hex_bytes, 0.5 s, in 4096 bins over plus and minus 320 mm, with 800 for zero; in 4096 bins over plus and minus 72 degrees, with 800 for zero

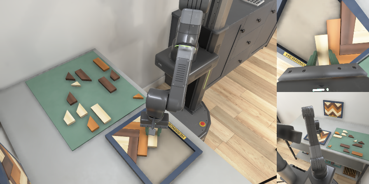R 65 813 492, 0 100 0, -100 0 9, 38. Base. Camera 855, 0 74 67, 100 0 0

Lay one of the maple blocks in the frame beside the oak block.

80080080B80080080083E800800800
